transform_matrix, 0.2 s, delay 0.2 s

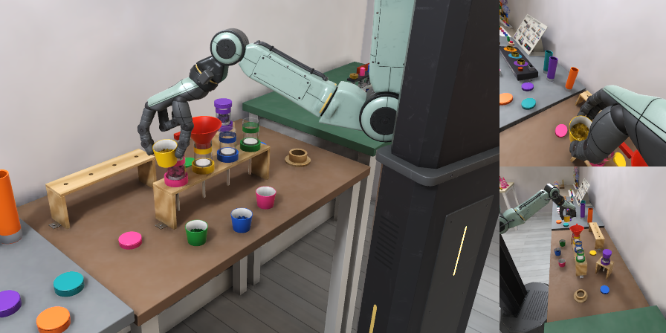R 346 333 240, -15 19 -97, 77 64 1, 44, tips 19 23 148, 31 85 149, 8 86 150, -13 52 67. Camera -603 738 733, 74 -49 -47, -54 -84 2
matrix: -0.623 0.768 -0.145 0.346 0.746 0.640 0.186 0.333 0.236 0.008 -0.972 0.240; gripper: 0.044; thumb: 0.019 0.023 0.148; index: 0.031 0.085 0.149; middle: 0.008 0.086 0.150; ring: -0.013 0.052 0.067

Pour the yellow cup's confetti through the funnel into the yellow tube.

matrix: -0.634 0.769 -0.085 0.400 0.761 0.639 0.107 0.260 0.137 0.003 -0.991 0.283; gripper: 0.029; thumb: 0.020 0.033 0.147; index: 0.030 0.081 0.149; middle: 0.008 0.082 0.148
